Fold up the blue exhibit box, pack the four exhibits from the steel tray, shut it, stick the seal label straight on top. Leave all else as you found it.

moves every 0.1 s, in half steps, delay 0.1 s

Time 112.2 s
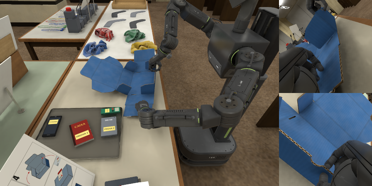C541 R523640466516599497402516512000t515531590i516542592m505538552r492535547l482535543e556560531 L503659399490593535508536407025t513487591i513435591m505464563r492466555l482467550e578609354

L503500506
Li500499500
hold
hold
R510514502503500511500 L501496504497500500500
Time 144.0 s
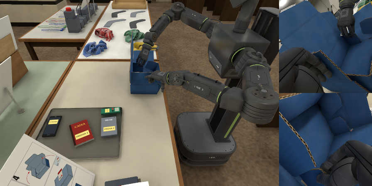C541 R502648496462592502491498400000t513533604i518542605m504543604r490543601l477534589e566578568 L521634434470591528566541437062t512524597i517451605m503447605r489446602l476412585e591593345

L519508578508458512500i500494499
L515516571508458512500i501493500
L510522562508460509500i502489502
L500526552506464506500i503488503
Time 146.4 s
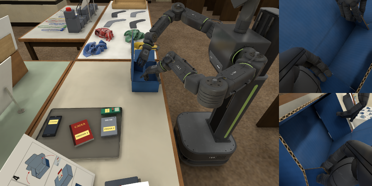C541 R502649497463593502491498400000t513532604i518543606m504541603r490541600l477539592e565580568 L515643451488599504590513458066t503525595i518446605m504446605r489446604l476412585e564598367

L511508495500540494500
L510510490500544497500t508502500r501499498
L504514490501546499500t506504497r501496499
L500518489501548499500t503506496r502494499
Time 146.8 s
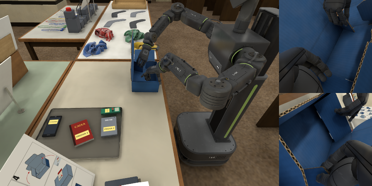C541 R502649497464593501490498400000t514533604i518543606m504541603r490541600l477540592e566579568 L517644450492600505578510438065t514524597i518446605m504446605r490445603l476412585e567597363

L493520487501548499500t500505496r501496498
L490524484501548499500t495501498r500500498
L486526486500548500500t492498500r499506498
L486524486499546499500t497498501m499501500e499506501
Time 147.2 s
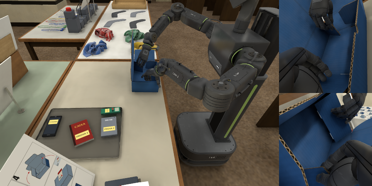C541 R502649497464593501491498400000t514533604i518543606m504541603r490541600l477540592e565579568 L516647449494600507558510419069t511528593i518446605m504446605r490442601l476412585e568598362

L488518490499534499500t501498502r499505499e497502503
Lt504499502
hold
hold
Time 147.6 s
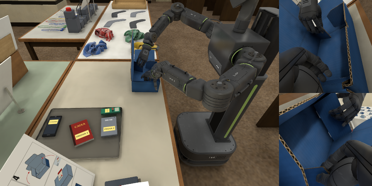C541 R502649497464593501491498400000t514533604i518543606m504541603r490541600l477539592e565579568 L515649448495600508545509411066t512526596i518446605m503447605r490445600l476412585e568598362

hold
hold
L499500499500500500500
hold
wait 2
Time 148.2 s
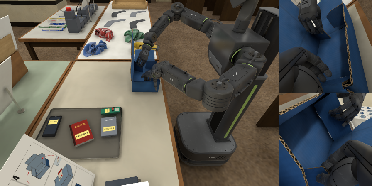C541 R502649497464593501491498400000t514533604i518543606m504541603r490541600l477540592e565579568 L515648448495600508545509411066t513526596i518446605m503447605r490444600l476412585e568598362

hold
L497506491500498497500
L497508489
L496508487
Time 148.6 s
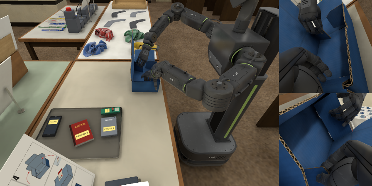C541 R502649497464593501491498400000t514533604i518543606m504541603r490541600l477540592e565579568 L515649448495600508545509411066t513526596i518446605m503447605r490444600l476412585e568598362

L496506490500498497500
hold
hold
L497504497
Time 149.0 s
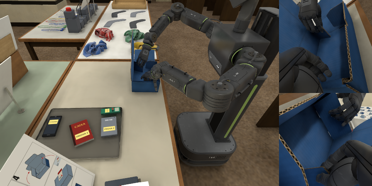C541 R502649497464593501491498400000t514533604i518543606m504541603r490541600l477540592e565579568 L515649447496600508545509411066t513526596i518446605m503447605r490444600l476412585e568598362

hold
L494506494497506497500
L489512491493522496500
L483518485489536494500
L479522484486544494500
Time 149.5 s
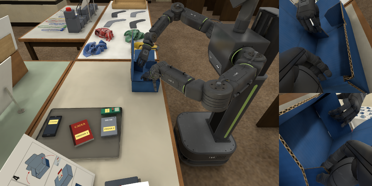C541 R502649497464593501491498400000t514533604i518543606m504541603r490541600l477540592e565579568 L514650446498600505537505407066t513526596i518446605m503447605r490444600l476412585e566599364

L479522484483544494500m501499500
L481522485485538493500m501500501
L483520488485532493500
L485518490486522491500m501503500
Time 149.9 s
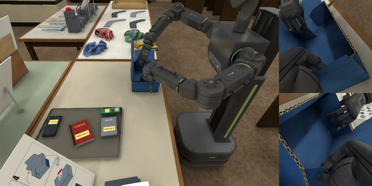C541 R502649497464593501491498400000t514533604i518543606m504541603r490541600l477540592e565579568 L511653444502600496516496401068t513526596i518446605m504445606r490444600l476412585e562601369

L489514491490514493500m500505499
L492510491i499501501m499507498
Li499502501m499508497
Lm499508496r500502499
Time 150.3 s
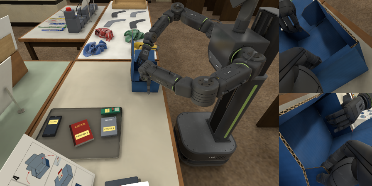C541 R502649497464593501491498400000t514533603i518544606m504541603r490541600l477540592e565579568 L510655444504600492509492401067t513526596i517446606m503446606r489445600l476412585e560602373

Li500501500m499507496r500502499
Li500500499m499506496
Lt500499501i500500499m500503498r500502501l500504503
Lt501493504i500513495m501501500r500502502l499511505
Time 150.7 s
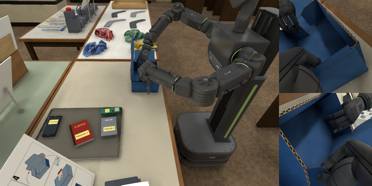C541 R502649497464593501491498400000t514533603i518544606m504541603r490541600l477540592e565579568 L510655444505600492509492401066t513525596i517447605m502447604r489446600l476413586e560602373

Lt502485507m501500501l497512505
Lt502483506i500502500m501500501r500501501l497512505
Lt503478506i500498501l498513503
Lt503471505m501508499l499513502
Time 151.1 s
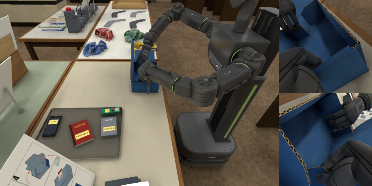C541 R502649497464593501491498400000t514533603i518544606m504541603r490541600l477540592e565579568 L510655444505600492509492401047t515507604i518449605m503446605r489446602l473428592e560602373

Lt503470502i500499500m500499500r500500501l499513502
Lt503468498i500504500m500504500r500506500l501512500
Lt503468493i499513495m500512494r501512495l503512499
Lt503470490i500513495l504511499
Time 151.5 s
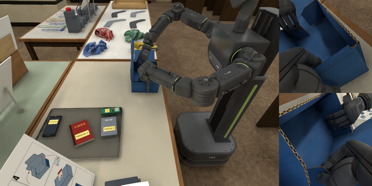C541 R502649496464593501491498400000t514533603i518544606m504541603r490541600l477540592e565579568 L510655444504600492509492401013t518474605i518450606m503448606r489447603l474444593e560602373

Lt503470486l504510498
Lt502471485i500506498m501506497r500506497l505510497
Ll505510497
Lt502473486l504510496
hold
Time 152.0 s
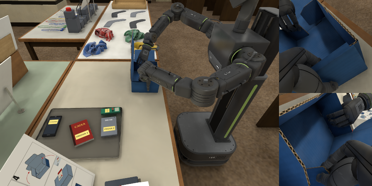C541 R502649496464593501491498400000t514533603i518544606m504541603r490541600l477540592e565579568 L510655443505600492508491401005t518471604i518454604m503453603r489452600l477452592e560602373

L500502500r501505498
L500508500499496501500
L500514500497496500500
L501520499
L500522497
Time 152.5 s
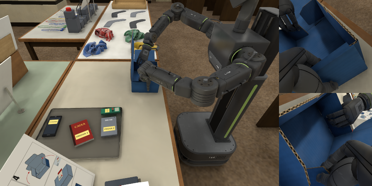C541 R502649497464593501491498400000t514533603i518544606m504541603r490541600l477540592e565579568 L510655443505599491508490401005t518472604i518455604m504453603r489452600l477453592e560602373

L500522497497498500500
R500520500 L500524497
hold
L500524497497496497500
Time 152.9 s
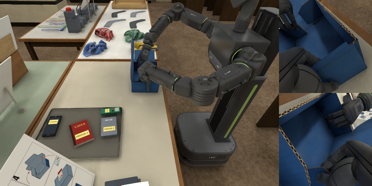C541 R502649497463593501491498400000t514533603i518544606m504541603r490541600l477540592e565579568 L510656443504599490507489401005t518472604i518455604m504454602r489453599l478454591e559602374

L500524497497496497500
hold
hold
L502522496
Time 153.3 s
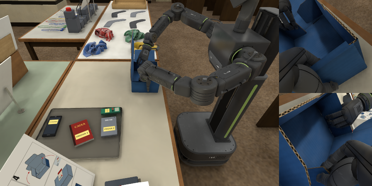C541 R502649497463593501491498400000t514533603i518544606m504541603r490541600l477540592e565579568 L510656443504599488507488401005t518472604i518455604m504454602r489453599l478454591e559602374

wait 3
L500518494507496499500
L500516494516496499500
L502514493523494501500
L502516493527494499500
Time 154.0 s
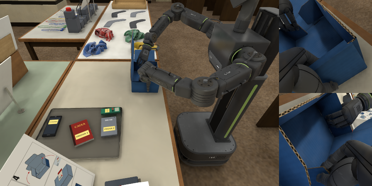C541 R502649497463593501491498400000t514533603i518544606m504541603r490541600l477540592e565579568 L510656443503600495508494400005t518472604i518455604m504454603r489453599l478453591e561604372

L502516493528494501500
L502516493527496499500
L500516494520496500500
hold
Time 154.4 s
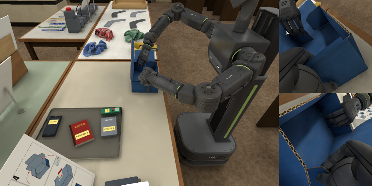C541 R502649496464593501491498400000t514533603i518544606m504541603r490541600l477540592e565579568 L510656443503600509508508401005t518471604i518455604m504453603r489452600l478451592e564608369

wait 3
L500518497
L501524499
L501528499
L501530499
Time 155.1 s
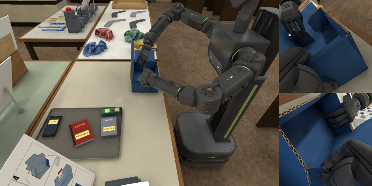C541 R502649497463593501491498400000t514533603i518544606m504541603r490541600l477540592e565579568 L510656443502599510508510401005t518471604i518455604m504453603r489452600l478451592e564609368

hold
L501530499
hold
L501530499
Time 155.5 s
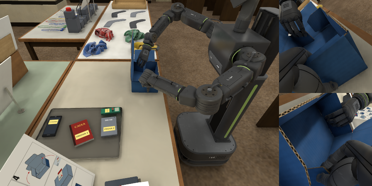C541 R502649497463593501491498400000t514533603i518544606m504541603r490541600l477540592e565579568 L510657443501599510507510401005t518472604i518455604m504453603r489452600l478452592e564609368

L501530499502494496500
L501532499
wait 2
R497522500 Lt498487496i499496501m500496502r500495503l498500500
Lt496493499i499498501m500497502r500496502
Lt496488497i499501500m500499501r500497502l499501500
L500532500t498486496i500504499r501500500
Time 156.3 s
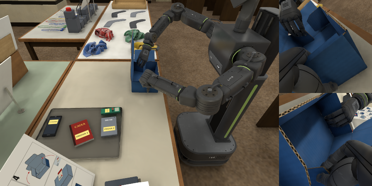C541 R502649497463593501491498400000t514533603i518544606m504541603r490541600l477540592e565580568 L510658443500599510508510401008t516473605i517453605m504451604r489449602l477450592e564609368

Ll500502500
Lr500501500
L500532497
L500534497
Lr500501500
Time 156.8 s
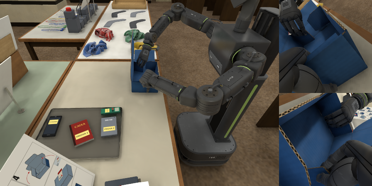C541 R502649497463593501491498400000t514533603i518544606m504541603r490541600l477540592e565580568 L510658443499599510509510401007t515473605i518455604m504452604r489450602l476450592e564609368

hold
Ll501502499
Lr500501500
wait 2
L500528497t500478491i499506497m500502499r500502499
L500522497t501468485i499511495m500505498r500503499
L500516497t502467484i499512495
L500514497m500505498
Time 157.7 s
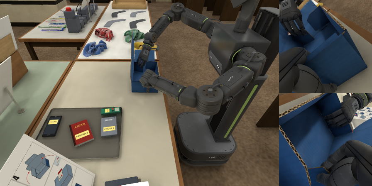C541 R502649497463593501491498400000t514533603i518544606m504541603r490541600l477540592e565580568 L510658443500600510509510401005t515472605i517455604m503453604r489451602l476450592e564609368

L500514497r501503499
L500512497i500512494
hold
hold
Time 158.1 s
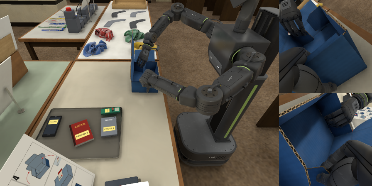C541 R502649497463593501491498400000t514533603i518544606m504541603r490541600l477540592e565579568 L510657443501600509509509401004t515472605i519456604m503453604r490451602l476450592e564609368

R499506501t501515494i499489496m500498499 L500512497t502468483
R499508501t500499500i500499500m500499500 L500510497
R499506501i500501500m500501500r500501500l500501500
R500502503t500499500i500504501m500502500r500502500l500502500
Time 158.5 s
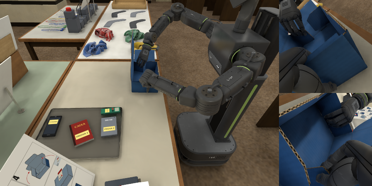C541 R502650497464593502491498400000t514530604i518544606m504542603r490542600l477540592e565580568 L510657443500600509509509401004t515471604i520456604m503453604r490451602l477450592e565609368

R500498508500498494500t500499500i500503500m500503500r500503500l500503500
R504498516502498490500t500499500i500504500m500503500r500504500l500504500
R504500524500498486500t499491500i499506498m500509501r500508501l499512500
R505500531500500483500t499486500i500514500m500515501r500512501l500517501 L501508499t502469484i496513493l501503499
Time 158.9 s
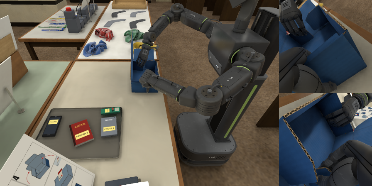C541 R502649499468595502492499400006t514528604i518548606m504546603r490546600l477545592e566581569 L510657443501599510509510401004t515471604i520455604m503453604r490451602l477450592e565609367

R509502533500498483500t499486500i500513499m499512501r500516502l500516501
R515502530502498482500t500492500i500511500m499511501l500510500
R528502523500498480500r500508501l501507499
R539500515500498480500l500505499
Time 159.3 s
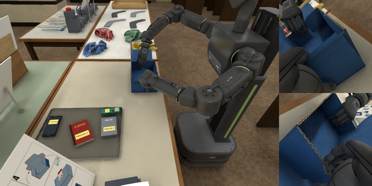C541 R505649504478598502493500400033t513516604i518562605m503561605r490561602l477561592e568583571 L510657443501599510509510401004t515470604i514454604m503453604r490452602l476450592e565609367

R548502507500498483500e515492513
R552504500500498486500
R548504493
R543502487500500494500
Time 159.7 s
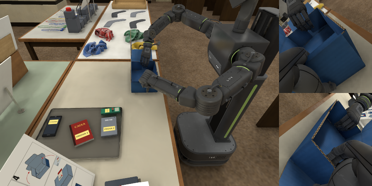C541 R514650504486599502494501400034t513516604i518563605m503562605r490563602l477565592e570582574 L510657443501599511509510401004t515470604i514454604m503453604r490452602l476450592e565609368

R530502488
hold
Lm501506496r500503499l502501500
R501500499
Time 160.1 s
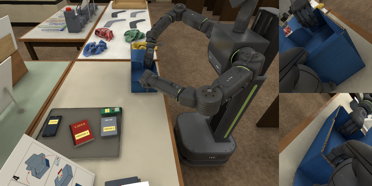C541 R516650503487599502493501400034t513516604i518563605m503562605r490563602l477565592e571581574 L510657443501599510509510401004t515470604i514454604m504453604r490452602l476450592e565609368

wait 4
R499500499
hold
hold
Li502515493m500506498l500502499
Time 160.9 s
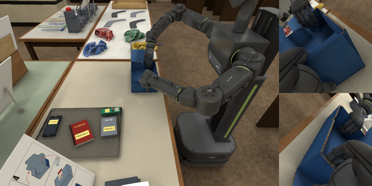C541 R516650503487599502493501400034t513516604i518563605m503562605r490563602l477565592e571582574 L510657443501599510509510401004t515470604i514454604m504453603r490452602l476450592e565609368

hold
hold
R501500499 Li496511495l501502500
R497500497t500505500i500495500m500496500r500494500l500495500
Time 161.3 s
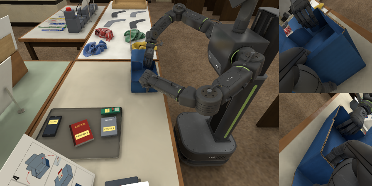C541 R516650503487599502493501400034t513516604i518563605m503562605r490563602l477565592e571582574 L509657443501599510510510401004t515471604i522455604m504453604r490452602l476451592e565609367

R492500497500498500500
R483500497499498501500i500495500m500495500r500494500l500495500 Li497513494m500506497l503503499
R479500498499496501500t499503500i500495500m500495500r500494500l500495500
R482498498t499503500i500495500m500496500r500494500l500495500
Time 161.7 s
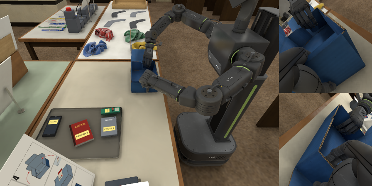C541 R514650503487599501495500400024t513520604i518557605m503557605r490556603l476559592e570583573 L509657443501599510510510401004t515470604i521455604m504453604r490452602l476451592e565609368

Ri500495500m500495500r500494500l501495500 L503510497
Rt500503500i500494500m500495500r500494500l501495500 Lt503470484i495513493l502501499
Rt500504500i500494500m500495500r500494500l500495500 L503508497
Ri500494500m500495500r500494499l500495500
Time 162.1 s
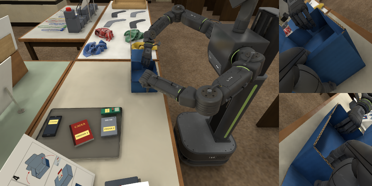C541 R512650503487599501495500400014t512524604i518550606m503551605r490548603l477552592e569583573 L510657443501599511510510401004t515470604i517454604m504453604r490452602l477450591e565609367

Rt500504500i500494500m500495500r500494499l500495500
Rt500504500i500494500m500495500l500495500 Lt504470485l501500500
Rt500504500i500495499m500495500l500495500
Rt500504500i500496499m500495500l500497500
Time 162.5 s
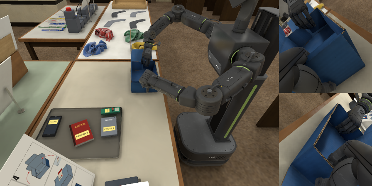C541 R512650503486599501495500400004t512528604i518544606m503545605r490543602l476547592e569583573 L510657443501599511509510401004t515470604i515454604m504453604r490452602l477450591e565609368

Rt500505500l501500500
Rt501506498i500497499m500499499r500496500l501498499
Rt502517493i499490496m500497497
R501500499t503526487i498485493m501494496r500496499
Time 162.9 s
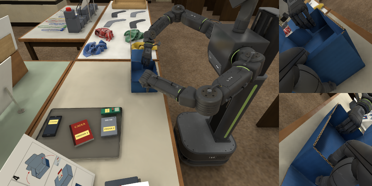C541 R512650503486599501496500400000t513530604i518542605m503542605r489541603l477546592e569583573 L510657443501599510509510401004t515470604i515454604m504453604r490452602l476450591e565609368

Rt504528485i498484492r501495498l499498499
Rt504528485r501494497
R499506499
R497510500
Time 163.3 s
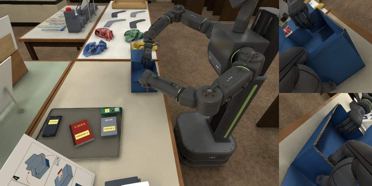C541 R512650503486599501496500400000t513531604i518541605m505542604r489541603l477546591e569583573 L510657443501599510509510401004t515470604i515454604m504453604r490452602l476450592e565609368

R496516498
R496518498r502493497
R494518497
R496518498
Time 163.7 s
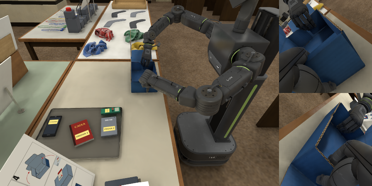C541 R511652503486599501496500400000t513531603i518541605m505542604r489541603l477546591e568584572 L510657443501599510509510401004t515470604i515454604m504453604r490452602l476450592e565609368

R496514498 Li502514493m500506496l500501500
R496514498
Rr502492496l499499500
R497516500 Li495511495
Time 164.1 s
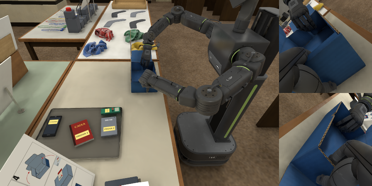C541 R511653503486599501496500400000t513531603i518540605m505542604r489541603l477545591e568585572 L509657443501599510509510401004t515471604i523455604m503453603r490452602l476450592e564609368

R497516500
L503510497
R497516500 Li497514494l502502500
Rm499494497r501495497l501499500
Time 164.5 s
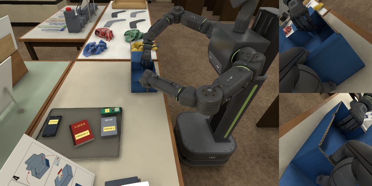C541 R511653503486599501496500400000t513531603i518540605m505541604r490541603l476545591e567585572 L510657443501600510509510401004t515470604i518454604m503453604r490452602l475450592e564609368

hold
hold
R497516500
R497518500
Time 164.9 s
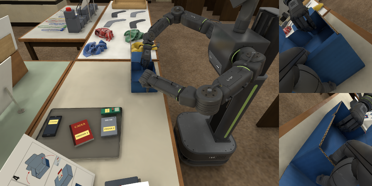C541 R511653503486599501496500400000t513531603i518540605m502541604r490541602l477545592e567585571 L510657443501599510509510401004t515470604i518454605m503453604r490452602l476450592e564609368

L501512499
L501518499
L503524500
L503526500
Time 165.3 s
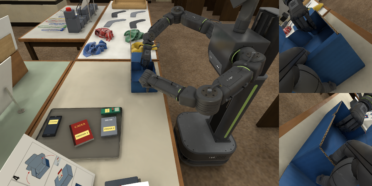C541 R511653503486599501496500400000t513531603i518540605m502541604r490541602l477545591e567585571 L510657443501599510509510401004t515470604i518455604m503453603r490452602l476450592e564609368

R497518500 L503528500t502469484i498513494m501505498l501502499
hold
R497520500 L501530499
hold
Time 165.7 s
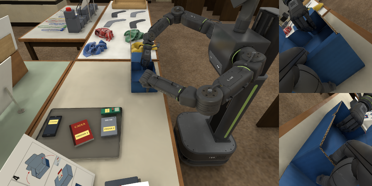C541 R511653503486599501496500400000t512531603i518540605m502541604r490541602l477545591e567586571 L510658443500599510509510401004t514471604i515455604m504453604r490452602l475451592e564610368

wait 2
L501530499500498494500
L503530500496498493500
L501530501490498493500
L501530501487498493500
